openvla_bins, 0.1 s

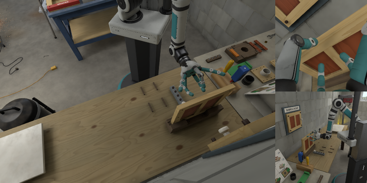R 307 -18 703, 36 86 -37, 2 39 92, 76, tips 0 -25 147, 113 -37 129, 33 46 146, -33 45 147, -112 -37 129. Base. Camera 906, -7 -50 -86

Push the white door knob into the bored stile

132 123 130 137 143 133 108 128 128 128 128 128 128 126 126 128 130 126 128 128 128 128 128 128 128
